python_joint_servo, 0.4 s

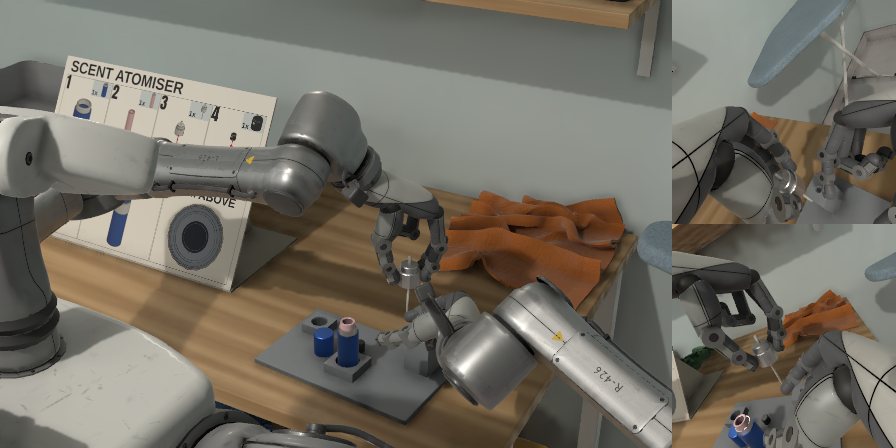R joints 47 67 -43 127 -134 39 -70, 556 -79 112, 13 85 -50, 99 -15 0, 25, tips 14 22 134, 16 79 135, 7 47 80, -11 43 71. L joints 80 36 -59 115 60 -81 57, 611 -61 157, 0 -1 -100, -81 59 -1, 22, tips 15 -31 134, 25 -69 135, 7 -69 135, -11 -46 60. Torso joints 538. Camera -372 -554 816, 75 46 -47, 52 -86 -1
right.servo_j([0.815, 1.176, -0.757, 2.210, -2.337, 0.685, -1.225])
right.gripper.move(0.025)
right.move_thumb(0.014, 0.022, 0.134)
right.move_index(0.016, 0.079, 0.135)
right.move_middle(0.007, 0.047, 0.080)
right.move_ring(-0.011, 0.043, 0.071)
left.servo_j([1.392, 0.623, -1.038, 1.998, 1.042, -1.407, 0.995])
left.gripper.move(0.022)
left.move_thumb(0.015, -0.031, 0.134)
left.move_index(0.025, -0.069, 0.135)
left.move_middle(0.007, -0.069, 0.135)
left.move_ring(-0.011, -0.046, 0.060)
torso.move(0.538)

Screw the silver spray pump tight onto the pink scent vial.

right.servo_j([0.779, 1.076, -0.772, 2.192, -2.446, 0.726, -1.210])
right.move_thumb(0.014, 0.021, 0.134)
right.move_ring(-0.011, 0.043, 0.072)
left.servo_j([1.365, 0.707, -1.027, 2.188, 1.003, -1.598, 1.295])
left.gripper.move(0.007)
left.move_thumb(0.015, -0.044, 0.130)
left.move_index(0.025, -0.064, 0.133)
left.move_middle(0.006, -0.061, 0.132)
left.move_ring(-0.011, -0.046, 0.061)
